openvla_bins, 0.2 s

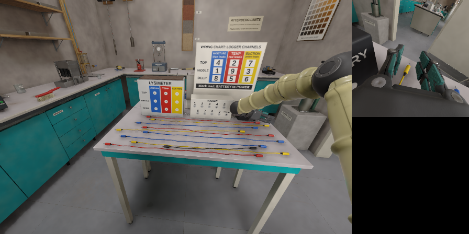R 579 4 851, 93 24 27, 14 46 -88, 41. Base. Camera 1319, 0 -88 -47

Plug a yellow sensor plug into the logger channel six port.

128 129 129 128 128 128 94 128 128 128
